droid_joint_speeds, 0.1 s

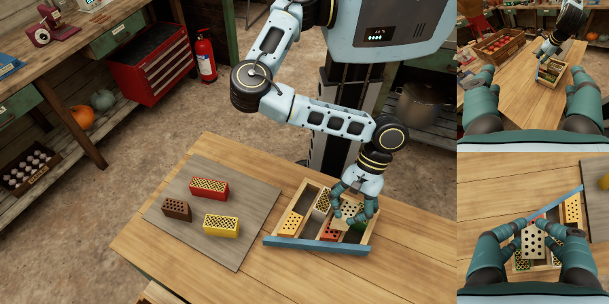R joints 77 35 -99 108 -132 91 26, 491 -158 158, 38 -31 -87, -61 -79 1, 11, tips 19 -16 128, 19 11 127, -19 26 131, -19 -25 131. L joints 34 37 -16 92 107 -82 24, 516 133 340, 8 -93 -36, -99 -4 -12, 112, tips 19 66 131, 19 -66 131, -19 -66 131, -19 66 131. Torso joints 770. Base. Camera 830 -352 824, -64 -11 -76, -3 99 -13

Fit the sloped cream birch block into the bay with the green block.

[-0.08, -0.28, -0.02, -0.32, -0.04, -0.07, -0.03, 0.90, 0.000, 0.000, 0.000, 0.000, 0.000, 0.000, 0.000, 0.000, 0.000, 0.000, 0.000, 0.000, 0.00, 0.00, 0.00, 0.00, 0.00, 0.00, 0.00, 0.00, 0.000, 0.000, 0.000, 0.000, 0.000, 0.000, 0.000, 0.000, 0.000, 0.000, 0.000, 0.000, 0.000, 0.000, 0.000, 0.00]
